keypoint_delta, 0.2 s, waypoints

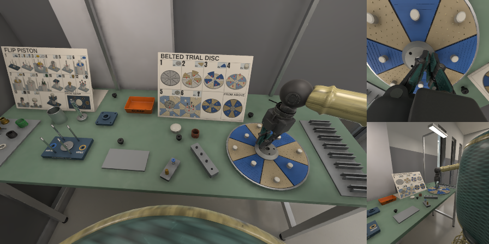R 322 542 404, -8 100 -4, -41 0 91, 8. Base. Head 17 47. Camera 599, 0 73 69, 100 0 0

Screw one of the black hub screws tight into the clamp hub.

R501500503485501515509501505 B500500500 E500500
